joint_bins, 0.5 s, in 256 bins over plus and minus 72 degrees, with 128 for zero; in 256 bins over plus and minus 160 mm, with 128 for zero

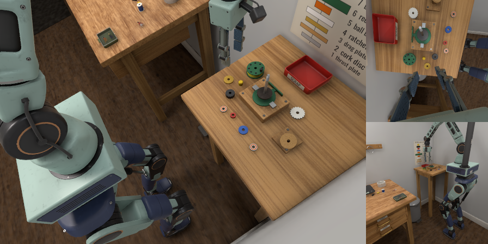R joints -16 30 -15 101 10 50 65, 522 38 968, 0 0 -100, -93 -37 0, 53. Torso joints 380. Base. Camera 246 -355 1479, 8 48 -87, 85 -49 -19

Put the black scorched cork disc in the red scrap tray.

147 131 125 115 129 138 108 99 128 128 128 128
